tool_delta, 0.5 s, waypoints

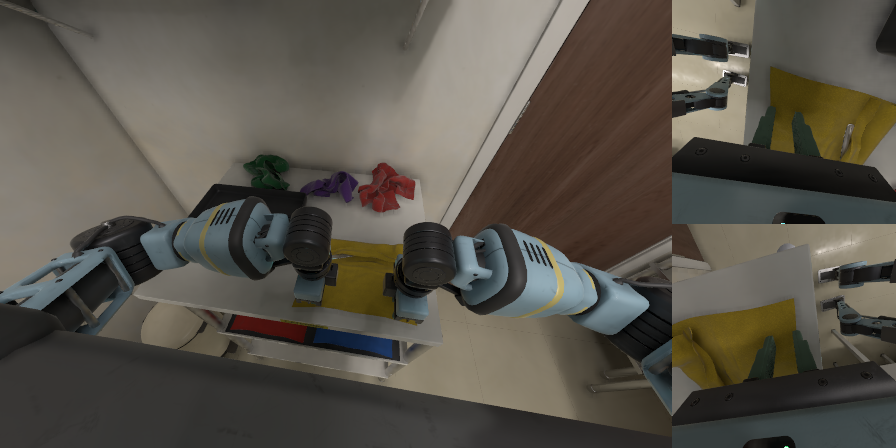R 134 485 178, 0 100 0, -15 0 -99, 25. L -42 484 209, 0 100 0, 15 0 99, 25. Base. Head 8 50. Camera 517, 0 76 65, 100 0 0

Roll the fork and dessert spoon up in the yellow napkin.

R500504515500500501497 L500495515500500500497 B500500500
